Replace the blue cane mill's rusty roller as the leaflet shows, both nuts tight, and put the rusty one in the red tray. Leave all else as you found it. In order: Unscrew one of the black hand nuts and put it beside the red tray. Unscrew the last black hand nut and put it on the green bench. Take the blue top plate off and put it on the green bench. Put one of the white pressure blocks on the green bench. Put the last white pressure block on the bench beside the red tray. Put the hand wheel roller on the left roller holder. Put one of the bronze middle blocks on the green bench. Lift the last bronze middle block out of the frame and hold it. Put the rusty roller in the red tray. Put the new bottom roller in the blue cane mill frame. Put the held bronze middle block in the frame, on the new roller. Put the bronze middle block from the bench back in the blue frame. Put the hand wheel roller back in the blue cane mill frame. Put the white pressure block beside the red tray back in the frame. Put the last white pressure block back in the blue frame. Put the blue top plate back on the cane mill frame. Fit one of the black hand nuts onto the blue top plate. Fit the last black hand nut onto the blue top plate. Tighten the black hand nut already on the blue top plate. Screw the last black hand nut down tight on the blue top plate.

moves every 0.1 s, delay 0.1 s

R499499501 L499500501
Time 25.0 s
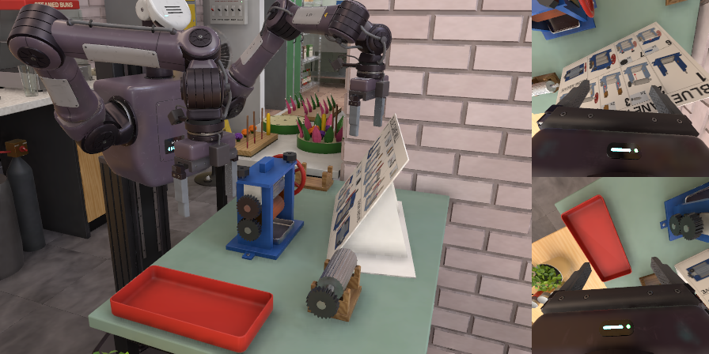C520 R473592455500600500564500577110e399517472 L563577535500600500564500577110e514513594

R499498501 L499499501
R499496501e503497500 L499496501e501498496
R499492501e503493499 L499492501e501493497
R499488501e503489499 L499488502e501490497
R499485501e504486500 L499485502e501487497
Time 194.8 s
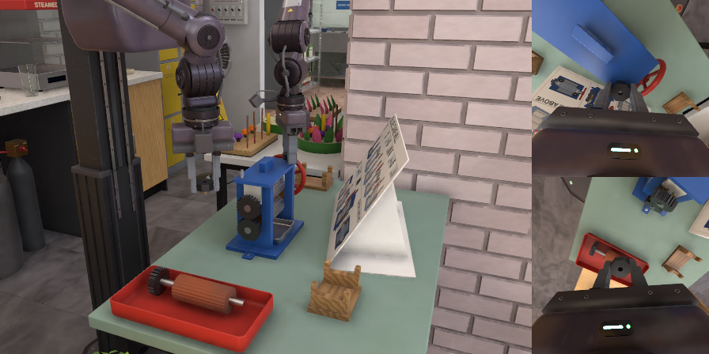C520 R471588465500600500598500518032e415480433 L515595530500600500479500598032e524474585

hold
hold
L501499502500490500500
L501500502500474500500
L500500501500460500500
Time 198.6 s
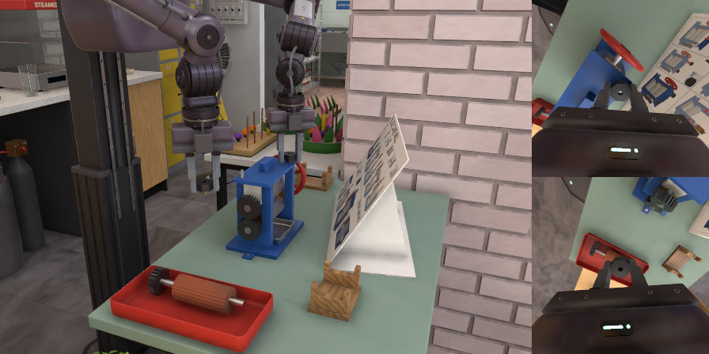C520 R471588465500600500598500518032e415480433 L515595531500600500598500522032e525501599

L499499501500509500500
L499499501500526500500
L499499501500540500500e502488496
L499499501500549500500
L499499501500553500500
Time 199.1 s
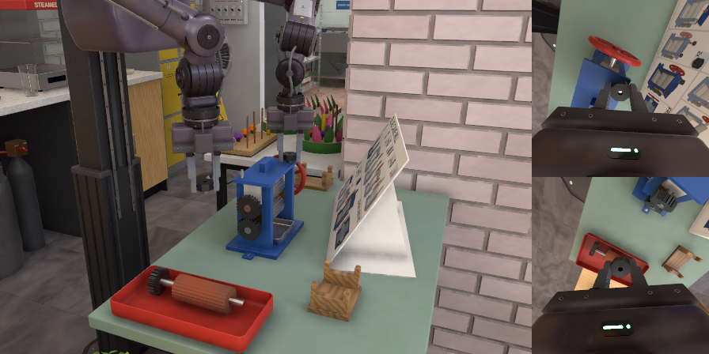C520 R471588465500600500598500518032e415480433 L515595531500600500599500487032e526498598

L499499501500554500500
L499499501500554500500e501485493
L499499501500555500500
L499499501500555500500
L499499501500554500500
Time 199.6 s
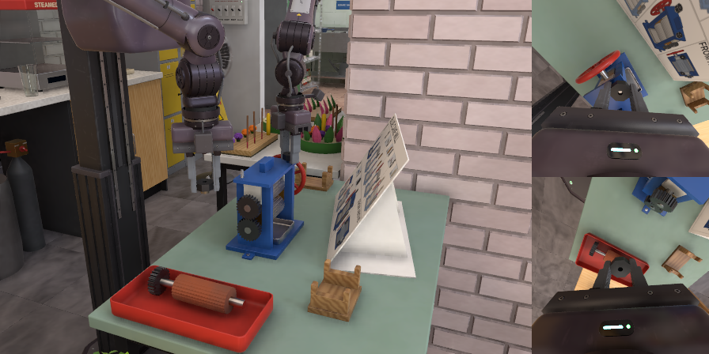C520 R471588465500600500598500518032e415480433 L515595531500600500541500409032e526491595

L499499501500554499500e499485490
L499499501500554499500
L499499501500554499500
L499499501500555499500e497485488
L499499501500555499500
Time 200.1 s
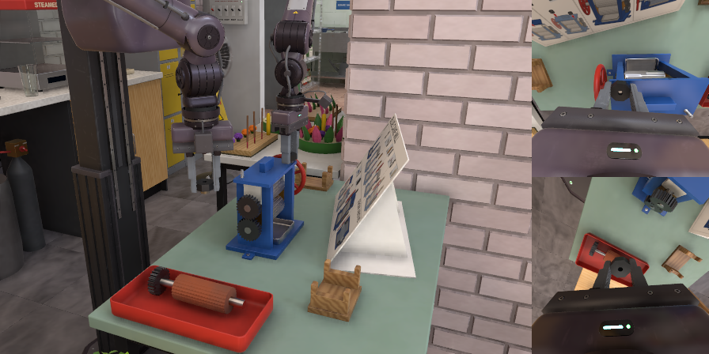C520 R471588465500600500598500518032e415481433 L515595530500600500434500425032e526481590

L499499502500554499500
L499499502500554499500e498494494
L499499502500554499500e500501499
L499499502500554499500e500504499
L499499502500554499500e500502499
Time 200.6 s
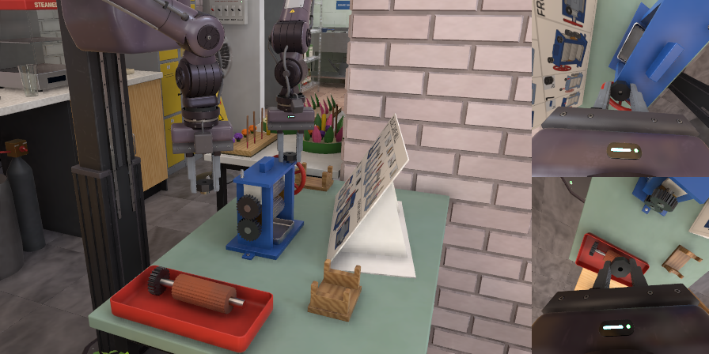C520 R471588465500600500598500518032e415481433 L515595530500600500400500508032e525478588

L499499502500555499500e500501499
L499499501500555499500e499498496
L499499501500550499500
L499499501500542499500
L499499501500529499500
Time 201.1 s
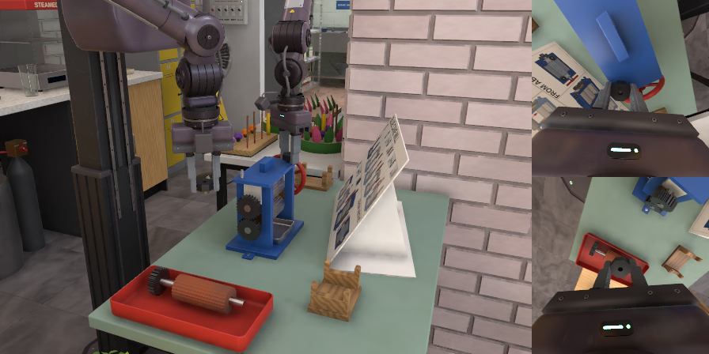C520 R471588465500600500598500518032e415480433 L515595530500600500453500588032e525477586

L499499501499513499500
hold
hold
L499499501499500499514
hold
hold
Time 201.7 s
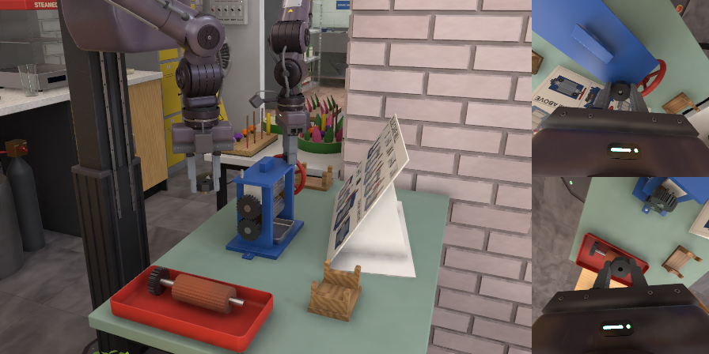C520 R471588465500600500598500518032e415480433 L515595530500600500478500598032e524474585

hold
hold
L500499502500500500500
L501500502500497500500
L501500501500483500500
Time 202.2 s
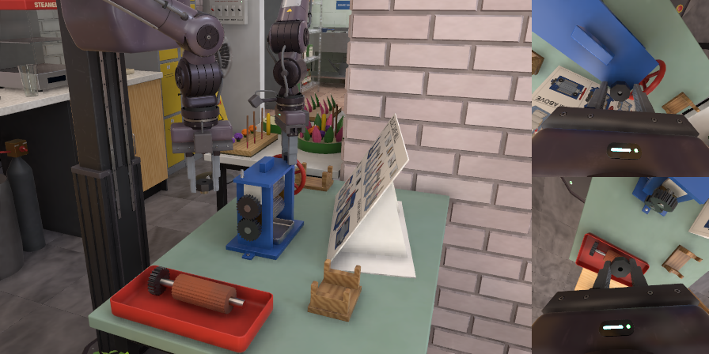C520 R471588465500600500598500518032e415480433 L515595530500600500477500597046e524475585

L499499501500466500500
L499499502500454500500
L500500502499448500500
L500500502499446500500
L500499501500446500500
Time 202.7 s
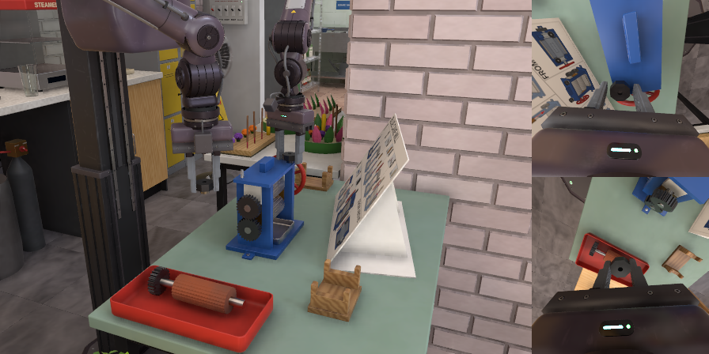C520 R471588465500600500598500518032e415480433 L515595531500600499412500547046e526482591

L499499501500445500500
L499500501500445500500e501514506
L499500501500446500500
L499499501500445500500
L500499501500445500500
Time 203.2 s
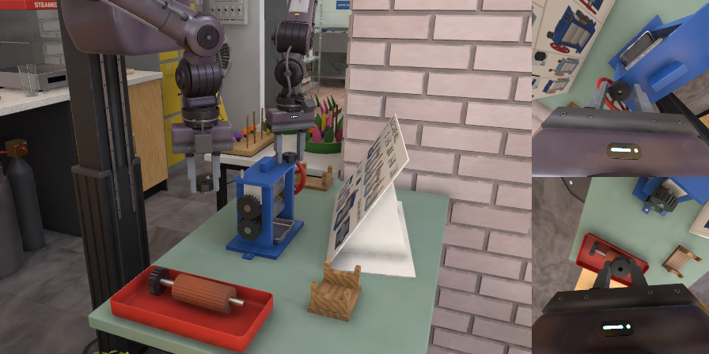C520 R471588465500600500598500518032e415481433 L515595530500600500410500456046e526489594

L499500502500445500500
L499500502500445499500e499510504
L499500502500446500500
L500499501500446500500
L500500501500445500500
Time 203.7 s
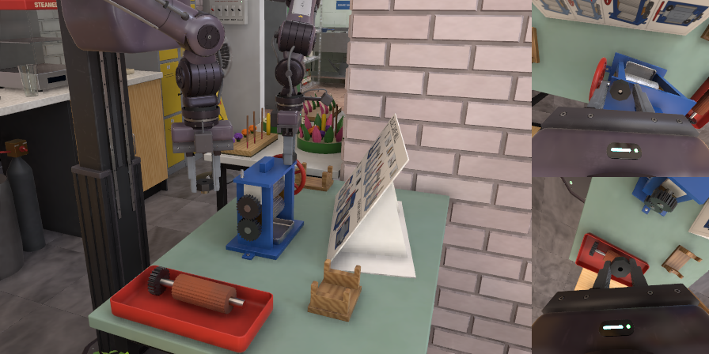C520 R471588465500600500598500518032e415481433 L515595531500600500503500400046e526498598

L499499501499445500500e499505500
L499500502500446500500e500499499
L500499501500453500500
L499499501500463500500e499504498
L499499501500479500500
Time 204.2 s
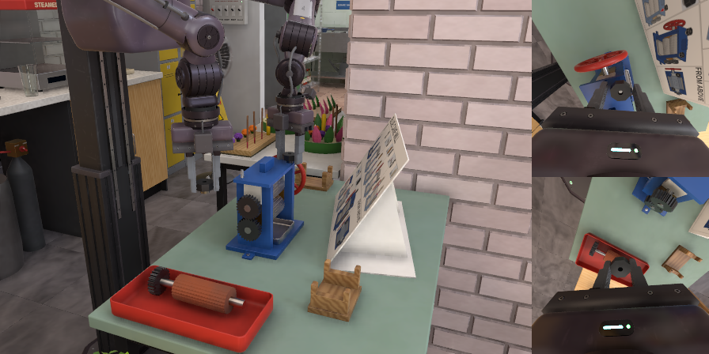C520 R471588465500600500598500518032e415480433 L515595530500600500581500442046e526500598

hold
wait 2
L500500502500500500460
L500499502500500500460
L499499501500500500460
hold
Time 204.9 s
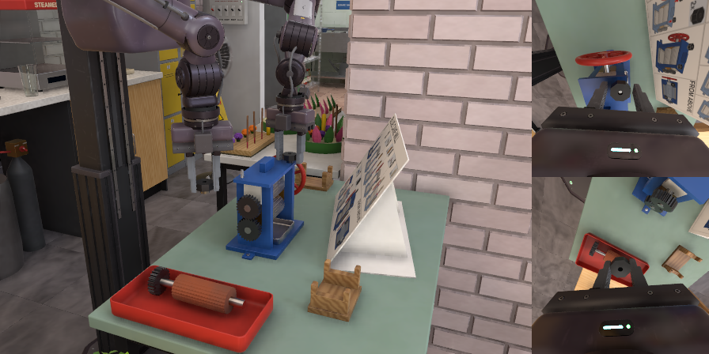C520 R471588465500600500598500518032e415480433 L515595531500600500585500447046e525500598

L499500501500500500460
L499500502500500500490
L499500502500509500490
L499500502500525500490e501492496
L499500502500540500500
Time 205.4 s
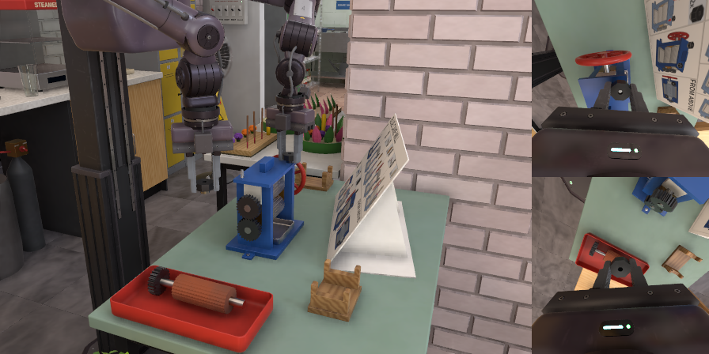C520 R471588465500600500598500518032e415480433 L515595530500600500582500442032e526500598

L499500502500549500500
L499500501500553500500
L499500501500554500500
L499500501500555500500e501484493
L499500501500555499500
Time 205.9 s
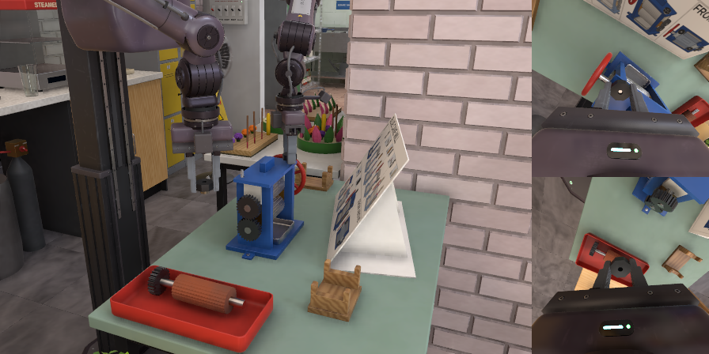C520 R471588465500600500598500518032e416480433 L515595530500600500506500400032e526494596

L499500501500554499500
L499500501500554499500
L499500501500555499500
L499500501500555499500e499484490
L499500501500551499500
